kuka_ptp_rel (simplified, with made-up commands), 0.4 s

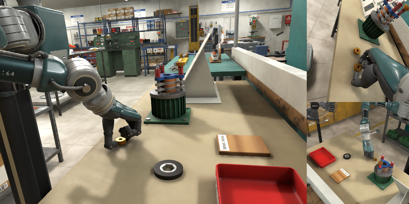R joints 102 93 -125 128 92 -38 -28, 359 -248 -1, -1 0 -100, 57 82 -1, 16, tips 17 25 107, 17 68 108, 6 44 74, -10 40 66, -22 39 60. Torso joints 611. Base. Camera 484 -772 264, -6 96 -28, 100 5 -7

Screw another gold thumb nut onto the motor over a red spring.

PTP_REL {A1 -0.17, A2 -0.20, A3 -0.11, A4 -0.24, A5 0.05, A6 0.30, A7 -0.15}
GRIP(3.2)
SET_thumb({thumb_x 1.0, thumb_y 10.6, thumb_z -3.8})
SET_index({index_x 2.6, index_y -12.5, index_z -5.4})
SET_middle({middle_x 0.0, middle_y 0.0, middle_z -2.1})
SET_little({little_x 0.4, little_y 0.2, little_z -1.2})
